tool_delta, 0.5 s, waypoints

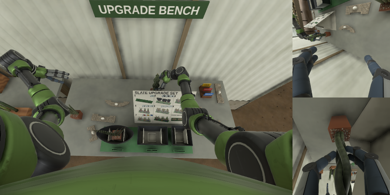R 79 855 501, -56 79 -25, 40 0 -92, 23, tips 0 -20 145, 12 18 146, -12 22 147. L -523 674 449, 73 67 8, -68 72 12, 119, tips 0 69 145, 12 -68 146, -12 -68 147. Base. Camera 997, 0 90 43, 100 0 0

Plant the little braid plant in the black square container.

R562582333510499513485t500510496i500493498m500491497 L500500500500500500499t500499500i500500500m500501500 B500500500
